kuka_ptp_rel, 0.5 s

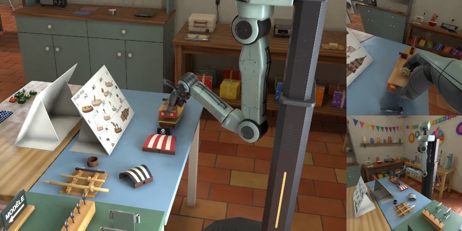R joints 18 -13 130 -25 -82 71, 456 -197 102, 41 4 -91, 8 -100 -1, 50, tips 19 20 149, 31 89 150, 9 90 149, -13 52 68. Torso joints 634. Base. Camera -81 1478 963, 26 -85 -45, -95 -30 1

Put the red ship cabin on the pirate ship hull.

PTP_REL {A1 -0.34, A2 -0.42, A3 -1.51, A4 -0.70, A5 1.52, A6 1.46}
GRIP(35.7)
